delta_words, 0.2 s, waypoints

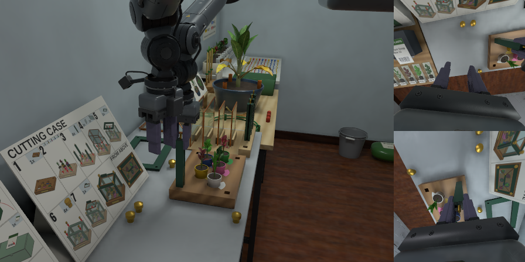R -35 404 890, 0 100 0, -97 0 25, 21. L -69 324 708, 0 100 0, 55 0 83, 42. Base. Camera 571, 1 38 93, 100 -3 0

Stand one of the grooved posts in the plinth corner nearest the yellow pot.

R down 1 tipaway 0 open 16 B500500500
